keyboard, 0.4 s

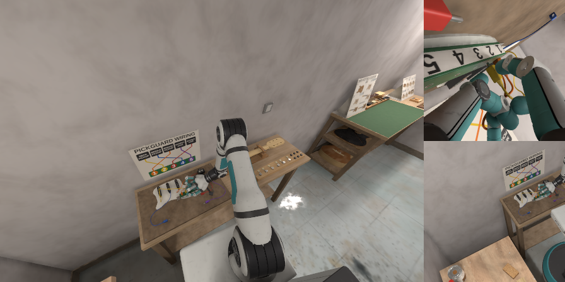R -155 838 460, -83 50 -25, -49 -86 -11, 38, tips 0 28 100, 15 -5 147, 16 21 108, -16 22 108, -15 -5 147. Base. Camera 1742, 0 67 75, 100 0 0

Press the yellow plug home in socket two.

> a5 r10 s1 i4 q1 l8 x1
